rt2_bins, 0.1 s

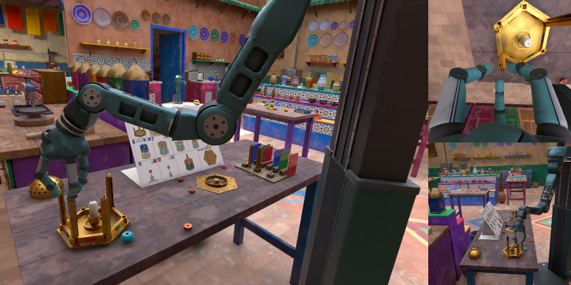R 561 98 158, 6 1 -100, -94 -35 -6, 32, tips 0 -24 153, 21 12 153, -21 12 153. Base. Camera 149 593 466, 13 -95 -29, -99 -15 6

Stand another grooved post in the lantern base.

0 128 128 131 131 116 127 199 128 128 128 128 128 128 128 128 128 128 128 128
